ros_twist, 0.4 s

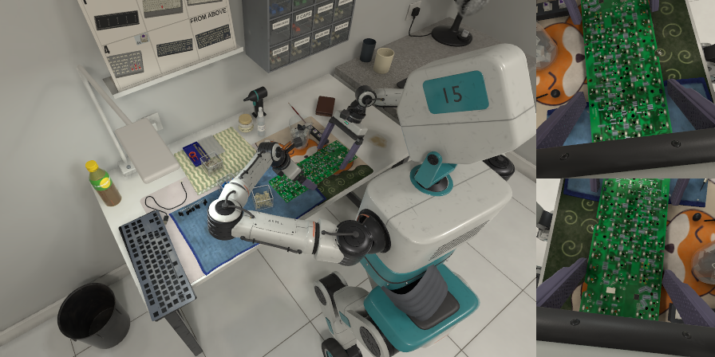R 472 -25 36, -6 44 -90, 99 13 0, 119. L 453 119 23, 7 -56 -83, -99 -13 0, 128. Base. Camera -220 591 1021, 56 -28 -78, -46 -89 -1

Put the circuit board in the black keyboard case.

right_twist: {linear: {x: 0.000, y: 0.000, z: 0.000}, angular: {x: 0.00, y: 0.00, z: 0.00}}
right_gripper: {position: 0.113}
left_twist: {linear: {x: 0.001, y: -0.001, z: -0.007}, angular: {x: 0.00, y: 0.00, z: 0.00}}
left_gripper: {position: 0.105}
cmd_vel: {linear: {x: 0.000, y: 0.000}, angular: {z: 0.000}}
